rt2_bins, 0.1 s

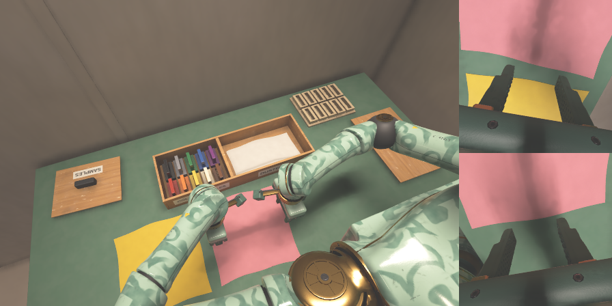R 293 146 104, 2 -1 -100, 100 -6 2, 52. L 305 360 104, -1 0 -100, -100 7 1, 52. Base. Camera 72 373 870, 52 -16 -84, -35 -93 -4

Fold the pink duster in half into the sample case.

0 128 128 125 128 128 128 133 128 128 125 128 128 128 134 128 128 128
